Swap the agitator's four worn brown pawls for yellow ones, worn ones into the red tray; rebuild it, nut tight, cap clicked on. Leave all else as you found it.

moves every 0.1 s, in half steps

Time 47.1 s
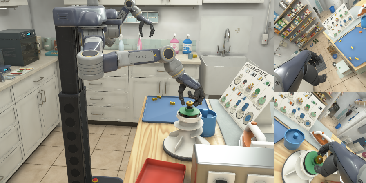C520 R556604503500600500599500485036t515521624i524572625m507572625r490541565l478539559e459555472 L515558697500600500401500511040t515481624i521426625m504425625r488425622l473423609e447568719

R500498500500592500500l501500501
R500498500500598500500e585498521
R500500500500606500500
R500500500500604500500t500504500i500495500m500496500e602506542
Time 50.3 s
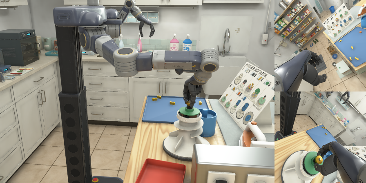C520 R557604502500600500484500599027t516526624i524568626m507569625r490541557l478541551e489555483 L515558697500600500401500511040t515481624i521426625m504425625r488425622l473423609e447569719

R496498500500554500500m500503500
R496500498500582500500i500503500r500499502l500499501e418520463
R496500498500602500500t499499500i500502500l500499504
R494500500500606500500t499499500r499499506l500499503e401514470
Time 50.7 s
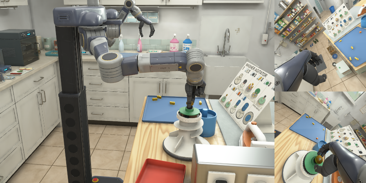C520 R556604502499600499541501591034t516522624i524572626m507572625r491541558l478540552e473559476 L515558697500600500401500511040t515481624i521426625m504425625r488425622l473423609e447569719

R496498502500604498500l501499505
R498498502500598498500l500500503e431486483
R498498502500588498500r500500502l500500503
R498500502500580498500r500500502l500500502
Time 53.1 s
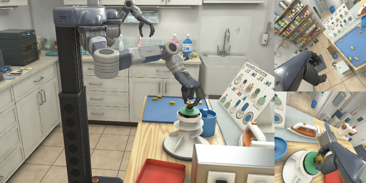C520 R556604503499600500581501441022t517529624i524565626m506566625r490540560l479539554e470554474 L515558697500600500401500511040t515481624i521426625m504425625r488425622l473423609e447569719

R496500498500406498500t499515495r500501497l500501498e425480481
R496500498500414498500
R496500498502422500500
R498500498502424500500t499515496r500501499l500501499
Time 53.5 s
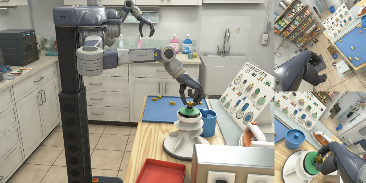C520 R556604503500600500600500503022t516529624i524565626m505566625r490541557l479540552e458552471 L515558697500600500401500510040t515481624i521426625m504425625r488425622l473423609e447569719

R498500498502424500500
R498498496502424500500
R498498496502420500500i498491497m501492497r499501499l500501499
R500500498500410500500
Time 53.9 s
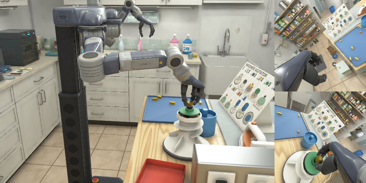C520 R556603502500600500582500558022t516529624i524565626m506566625r490542557l478541552e461558472 L515558697500600500401500511040t515481624i521426625m504425625r488425622l473423609e447569719

R500500498500402500500
R500498498502396500500
R500498498502394500500t499512497i499493498m500494498r500501500e608482536
R500498498500406500500t499504499i500498499m500498499
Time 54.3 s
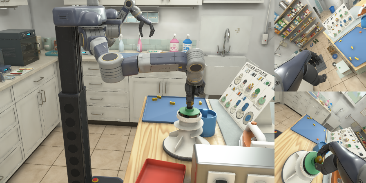C520 R556604502500600500518500598022t516528624i524565625m506566625r490542556l478542551e480558478 L515558697500600500401500511040t515481624i521426625m504425625r488425622l473423609e447569719

R500498500500428500500t500499500i500501500m500501500r500499500
R500498500500460502500t500498500i500502500m500502500r500499500
R498498500500490502500t499497500i499503500m500503500
R496498500498526500500t499496500i499504500m500504500e477500485
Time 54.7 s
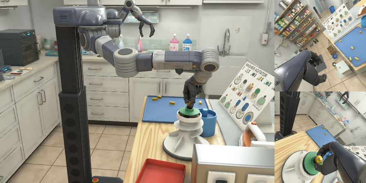C520 R557603502500600501485499599027t517526625i525568626m506568625r490542556l478542551e489556483 L515558697500600500401500511040t515481624i521426625m504425625r488425622l473423609e447569719

R496500500498558500500t499495500i499505500m500504500r500500503l500498504
R494500498500584500500t499496500r500499503l500499503
R494500498500602500500i500502500r500499507l501498506e402520464
R496498500500608500500l500500503
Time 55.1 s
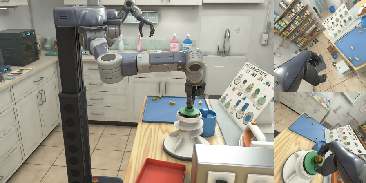C520 R556604502499600499543501591036t516521624i524573626m506572625r490541560l478540554e473559475 L515558697500600500401500511040t515481624i521426625m504425625r488425622l473423609e447569719

R496498502500604498500l500500503e415496477
R498498504502596498500r500500502l500500502
R498498502502586498500r500500502
R498500502500580498500r500500502
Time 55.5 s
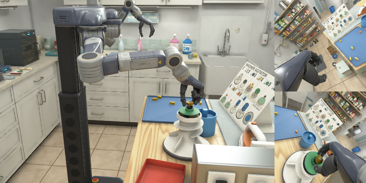C520 R556604502500600500592500539036t516521624i524573626m506572625r490540564l478540558e458557472 L515558697500600500401500510040t515481624i521426625m504425625r488425622l473423609e447569719

R498500502500580500500l501500501e494484496
R498498502500580500500r500500501
R498498500500580500500l501499501
R500498500500586500500
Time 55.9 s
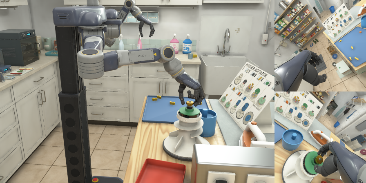C520 R556603503500600500598500480036t516521624i524573626m506572625r490540566l479540559e460554471 L515558697500600500401500511040t515481624i521426625m504425625r488425622l473423609e447568719

R500500500500592500500e571500515
R500498500498600500500
R500498500498608502500t499502500i500498500m500498500e606500536
R498500502500598500500t499505500i500494500m500495500
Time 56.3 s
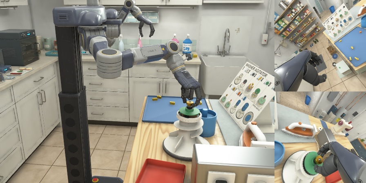C520 R556603503500600501558500419036t515521624i524572626m506572625r490540566l479539559e478555476 L515558697500600500401500511040t515481624i521426625m504425625r488425622l473423609e447569719

R498498502498580500500m500495500
R496500500498552502500t500505500i500494500m500495500
Rt500505500i500496500m500498500
R494500498500504502500t500502499i500498499m500498499
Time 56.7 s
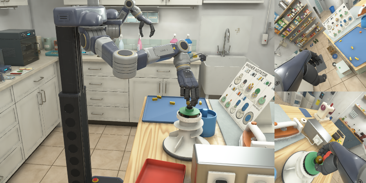C520 R557603503501600500522499402025t515527625i524566626m507568626r490540566l479539559e488557482 L516558697500600500401500511040t515481624i521426625m504425625r488425622l473423609e447569719

Rt501507498i499496499m500495498r500500498l500500499
Rt501514496i499493498m499492497r500500497l500500497
R496500500500480502500t501516496i498492498l501500497e486488489
R496498500500452502500i498491497m499491497r500500497
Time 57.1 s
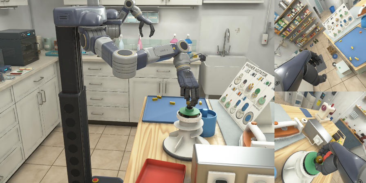C520 R557604503500600500527500404023t516528624i524566625m506567625r490540564l479539557e487556481 L515558697500600500401500511040t515481624i521426625m504425625r488425622l473423609e447569719

R496498498502422500500t500516495r500500497l501501497
R494500498502400500500e404492458
R494500498502396500500r500500497
R496500498502400500500i499491498r500501497l500500498e411488474
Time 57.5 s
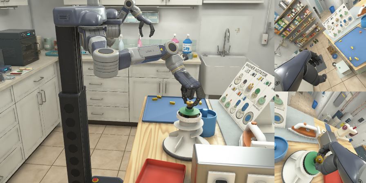C520 R556604503499600500582501442022t516529624i523566625m506566625r490540560l479540554e469554473 L515558697500600500401500510040t515481624i521426625m504425625r488425622l473423609e447569719

R496500498500406498500e427476481
R496498498500416498500
R498498498502422500500t499515496r500501498l500501498
R498500498502424500500
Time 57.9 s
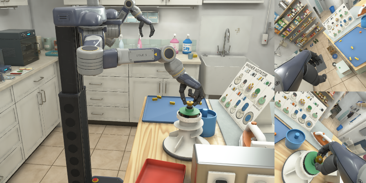C520 R556603503499600500600501504022t516529624i523566625m505566625r490541558l479540552e458551471 L515558697500600500401500510040t515481624i521426625m504425625r488425622l473423609e447569719

R498500498502424498500
R498500498502422498500t498515495r499501499l500501499
R498498498500418500500
R500500498500410500500
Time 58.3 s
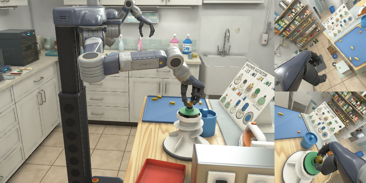C520 R556603502500600500580500559022t515528624i523565625m506566625r490542556l478542551e461558472 L515558697500600500401500511040t515481624i521426625m504425625r488425622l473423609e447569719

R500500498500402500500
R500498498500394500500
R500498498500394500500t499511497i499494498m501495498e606476536
R500498498500408500500t500503500i500498500m500498500
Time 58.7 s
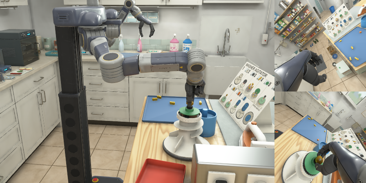C520 R556603502500600500516499599022t515528624i523565625m506566625r490542556l478542551e480558478 L515558697500600500401500511040t515481624i521426625m504425625r488425622l473423609e447569719

R500498500500430500500t500499500i500501500m500501500
R500498500498462500500t500498500i500502500m499502500
R498498500498494500500t499497500i500503500m500504500
R496498498498530500500t499496500i500504500m500505500
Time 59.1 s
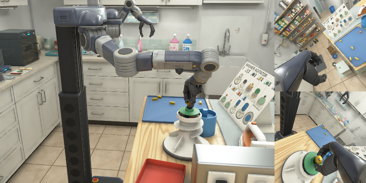C520 R557603502500600501485499599028t515525624i524568625m505568625r490542556l478542551e489555483 L515558697500600500401500511040t515481624i521426625m504425625r488425622l473423609e447569719

R496500498498560500500e443514470
R494500498500588500500t500498500i500503500r500499502l500499501
R494500500500604500500t500499500r500499504l501497503e400520464
R496498500500608500500l501498505
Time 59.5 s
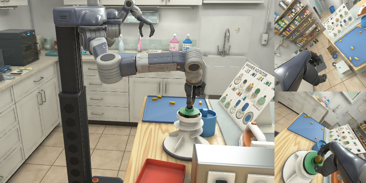C520 R556604502500600499544501590034t515522624i524571626m506572625r490541558l478540552e472559475 L515558697500600500401500511040t515481624i521426625m504425625r488425622l473423609e447569719

R498498502500604500500r500499506e421496479
R498498502500594498500t500499500m501500500r500499505l500500502
R498500502500586498500r500499505l500501503e457470488
R498500502500582498500r500500502e478476493
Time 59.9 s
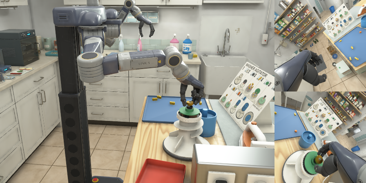C520 R556603502499600500593501537035t515522624i524572626m506572625r490540564l478539556e458556472 L515558697500600500401500510040t515481624i521426625m504425625r488425622l473423609e447568719

R498498502500578498500r500500502l500500503
R498498502502578498500
R498498502500580500500
R498498500500586500500
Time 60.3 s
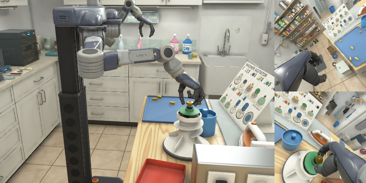C520 R556603503500600500598500478035t515521624i524572626m507572625r490540566l478539559e460554471 L515558697500600500401500511040t515481624i521426625m504425625r488425622l473423609e447568719

R500500500500594500500e573498515
R500500500500602500500
R500498500498608500500t500502500i500497500m500498500e606504538
R500498500498598502500t500505500i500494500m500495500
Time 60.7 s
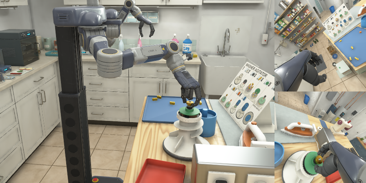C520 R556603503501600501556500417035t515522624i524571626m507572625r490540566l478539559e478554477 L515558697500600500401500511040t515481624i521426625m504425625r488425622l473423609e447568719

R498498500498578502500
R496500500500546502500t500504500i500494500m500495500
R496500500500518502500t500504500i500497500m499500500
R494500500i500499500
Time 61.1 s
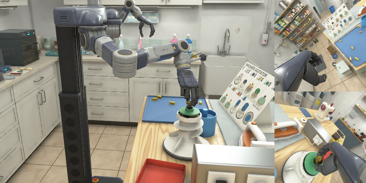C520 R557603503500600500521500402025t515526624i524566626m506568626r490540566l478539559e488556482 L515558697500600500401500511040t515481624i521426625m504425625r488425622l473423609e447569719

Rt501504499i499496499m500497499r500500499l501500500
R496500500500498500500t501509498i499493498m500494498r500500497l501500498
R496500500500476500500t501515496i498489497m500491497e481490487
R496500500500448500500t501515496i498489497r500500497l501500497
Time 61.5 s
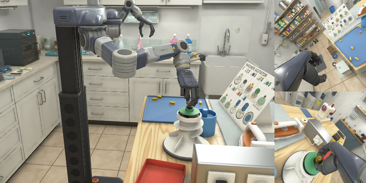C520 R557603503500600500528500404023t516528624i524566626m506566625r490540564l479539557e487556481 L515558697500600500401500511040t515481624i521426625m504425625r488425622l473423609e447569719

R496500498502420500500t501516496i498488497m500492498r500500497e428488463
R496500498502400502500l501500498
R494500498500396500500t500516495r500500497l500500498e403492466
R496502500500400500500l500500498e415488475
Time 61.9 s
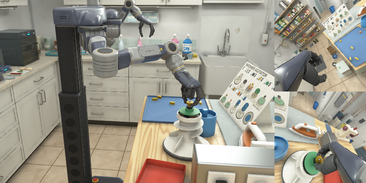C520 R556603503500600500583500444022t516528624i524565626m506566625r490540561l479540555e469553473 L515558697500600500401500510040t515481624i521426625m504425625r488425622l473423609e447569719

R496502500502408500500e433484485
R496500498502416500500m500492497r500501497l500501498
R496500498502422498500
R496500498502424498500
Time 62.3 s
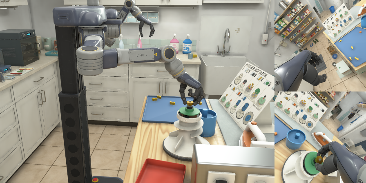C520 R556603503500600500600500506022t515528624i524565626m506566625r490540558l479540553e458552471 L515558697500600500401500511040t515481624i521426625m504425625r488425622l473423609e447569719

R498500498502424500500r500501498l500501499
R498500498500422500500
R498500498500418500500e540514508
R498500498500412500500i498490497r500502499l500501499
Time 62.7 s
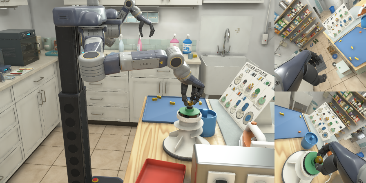C520 R556603503500600500579500561022t515528624i524564626m506566625r490541557l478541552e461557472 L515558697500600500401500511040t515481624i521426625m504425625r488425622l473423609e447569719

R500500496500406500500e573500517
R500500498500398500500
R500500498500394500500
R500500498500408500500e596478540
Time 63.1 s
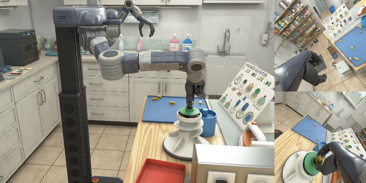C520 R556603502500600500516500599022t515528624i524564626m506566625r490543556l478542551e480556478 L515558697500600500401500511040t515481624i521426625m504425625r488425622l473423609e447569719

R500498500500430500500
R500492500498462500500
R498488500
R498490498
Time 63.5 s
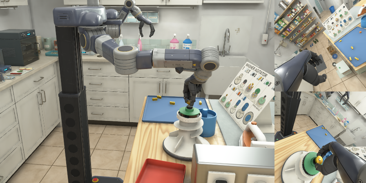C520 R556602502500600501483500599022t515528624i524564626m506566625r490543556l478542551e489553482 L515558697500600500401500511040t515481624i521426625m504425625r488425622l473423609e447569719

hold
Rt500511498i499493498m500495499
hold
R500494500t500511497
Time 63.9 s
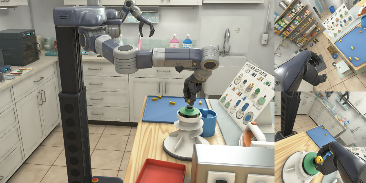C520 R556602502500600500483500599023t515528624i524565626m506566626r490543556l478542551e490553482 L515558697500600500401500510040t515481624i521426625m504425625r488425622l473423609e447569719

R498478500m500495498
R498462502
R494456512
R485466529e492484492
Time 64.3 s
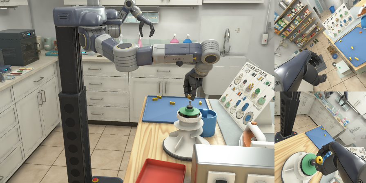C520 R556595503500600500483500599023t514527624i524564626m506566625r490543556l478542551e489550482 L515558697500600500401500511040t515481624i521426625m504425625r488425622l473423609e447569719

R476496555e480504489
R467530577t502513497i498492498m500494498e476528489
R462556592t502515496i498491497m500493497e478542493
R462570596t503517495i498490497m500492497e482550499
